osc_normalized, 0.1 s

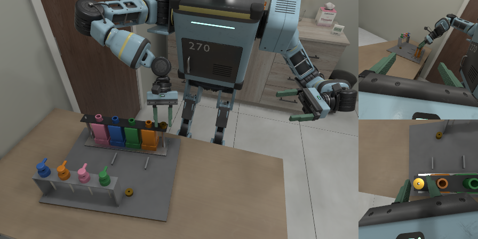R 462 -91 953, 50 19 -85, 35 -94 0, 40. L 331 323 1052, 38 -92 -7, -92 -39 8, 110. Base. Camera 1041 139 1560, -70 -20 -69, -30 95 3

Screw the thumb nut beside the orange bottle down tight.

[0.001, -0.004, -0.002, -0.033, 0.091, 0.000, 0.27, 0.000, 0.000, 0.000, 0.000, 0.000, 0.000, -1.00, 0.000, 0.000, 0.000]
